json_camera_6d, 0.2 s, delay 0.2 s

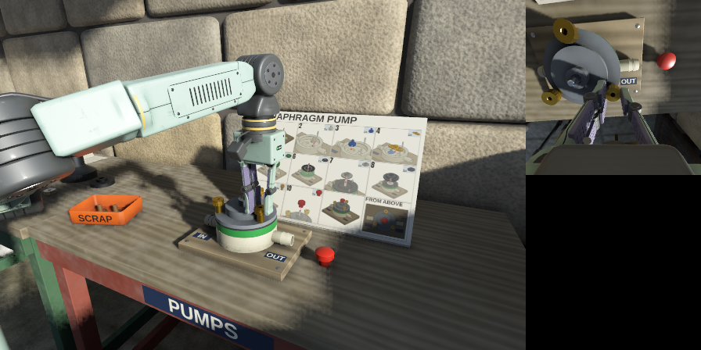R -5 58 600, 2 95 32, 85 16 -50, 22. Base. Camera 372, -1 -95 -33
{"arm": {"position": [-0.005, 0.058, 0.600], "rotation": [0.522, -0.283, 0.805, 0.853, 0.155, -0.498], "gripper": 0.022}, "base": [0.000, 0.000, 0.000]}

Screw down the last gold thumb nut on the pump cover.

{"arm": {"position": [-0.005, 0.058, 0.600], "rotation": [0.485, -0.289, 0.825, 0.874, 0.143, -0.464], "gripper": 0.037}, "base": [0.000, 0.000, 0.000]}
